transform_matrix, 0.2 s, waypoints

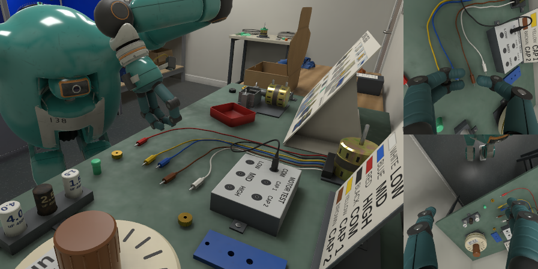R 355 -110 333, 0 0 -100, 0 100 0, 126, tips 0 -75 146, 12 74 147, -12 74 147. L 552 127 92, 41 30 -86, 90 4 44, 18, tips 0 18 129, 12 -17 131, -12 -18 130. Base. Camera 1033 -115 338, -75 50 -44, 53 84 5
right matrix: -1.000 0.001 0.000 0.355 0.001 1.000 0.000 -0.110 0.000 0.000 -1.000 0.333; gripper: 0.126; thumb: 0.000 -0.075 0.146; index: 0.012 0.074 0.147; middle: -0.012 0.074 0.147
left matrix: -0.167 0.896 0.411 0.552 0.953 0.039 0.301 0.127 0.253 0.442 -0.860 0.092; gripper: 0.018; thumb: 0.000 0.018 0.129; index: 0.012 -0.017 0.131; middle: -0.012 -0.018 0.130
base: 0.000 0.000 0.000

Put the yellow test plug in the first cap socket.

right matrix: -1.000 0.000 0.000 0.355 0.000 1.000 0.000 -0.110 0.000 0.000 -1.000 0.333
left matrix: -0.257 0.907 0.335 0.542 0.954 0.181 0.240 0.118 0.157 0.381 -0.911 0.086; middle: -0.012 -0.017 0.130
